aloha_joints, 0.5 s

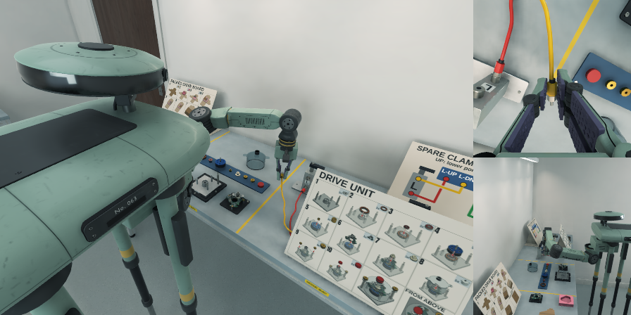R joints -26 104 76 107 73 98 76, 623 -229 95, 1 0 -100, -34 94 -1, 13. Torso joints 615. Base. Camera -143 -449 681, 72 42 -55, 51 -86 2
[-0.453, 1.809, 1.331, 1.874, 1.274, 1.716, 1.324, 0.11, 0.615, 0.000, 0.000, 0.000]

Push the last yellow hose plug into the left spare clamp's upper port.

[-0.200, 1.806, 1.354, 1.730, 1.301, 1.744, 1.643, 0.06, 0.615, 0.000, 0.000, 0.000]
